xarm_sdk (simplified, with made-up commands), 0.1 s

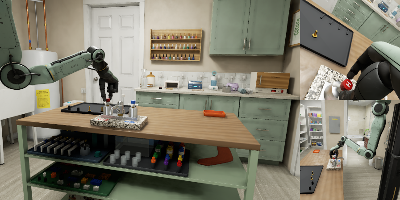R 521 -175 966, 0 1 -100, 100 -3 0, 17, tips 20 31 149, 21 82 151, 8 52 84, -13 49 76. Base. Camera -400 -786 1143, 92 35 -17, 36 -93 2
arm.set_servo_cartesian([520.5, -175.4, 966.4, -179.8, -0.4, 88.3])
arm.set_gripper_position(128)
arm.move_thumb(19.6, 30.7, 148.9)
arm.move_index(20.7, 81.8, 150.8)
arm.move_middle(7.9, 52.3, 84.4)
arm.move_ring(-13.4, 49.0, 76.0)
base.move(0.0, 0.0, 0.0)

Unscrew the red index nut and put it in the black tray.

arm.set_servo_cartesian([520.6, -175.5, 966.1, -180.3, 0.1, 72.8])
arm.set_gripper_position(122)
arm.move_thumb(19.4, 30.0, 148.9)
arm.move_index(20.6, 80.9, 149.8)
arm.move_middle(7.8, 51.1, 88.1)
arm.move_ring(-13.4, 48.6, 79.0)
